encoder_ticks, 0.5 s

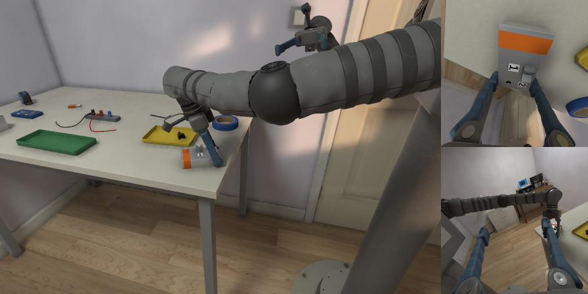R joints 15 29 3 130 -102 89 -50, 402 -94 324, 12 99 -12, 97 -14 -19, 124. L joints 71 21 -79 56 -124 111 31, 594 135 23, -28 -19 -94, 56 -83 0, 69. Camera 310 732 427, 35 -79 -50, -92 -40 -1
2219,2382,2079,3531,891,3063,1483,124,2855,2285,1147,2681,634,3308,2402,69

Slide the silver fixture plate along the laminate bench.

2397,2264,1805,3461,702,3085,1808,124,2881,2288,1074,2728,633,3342,2217,60
